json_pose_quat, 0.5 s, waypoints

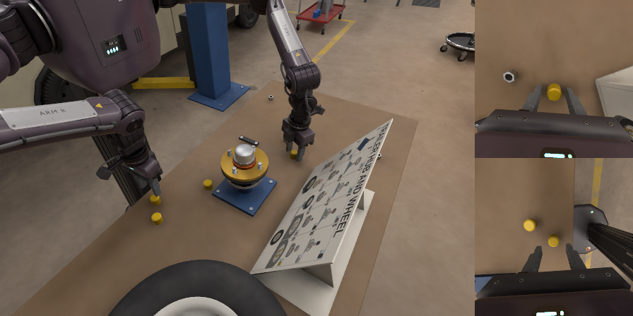R 269 -159 72, 0 1 -100, -100 -3 0, 48. L 543 240 19, 0 0 -100, 88 -48 0, 48. Base. Camera 763 -406 664, -41 57 -71, 83 55 -4
{"right": {"position": [0.269, -0.159, 0.072], "rotation": [0.002, -0.717, 0.697, 0.004], "gripper": 0.048}, "left": {"position": [0.543, 0.240, 0.019], "rotation": [0.001, 0.860, 0.510, -0.001], "gripper": 0.048}, "base": [0.000, 0.000, 0.000]}

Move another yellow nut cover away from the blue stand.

{"right": {"rotation": [0.005, -0.717, 0.697, 0.003]}, "left": {"position": [0.543, 0.240, 0.020], "rotation": [0.004, 0.859, 0.512, -0.002], "gripper": 0.016}}
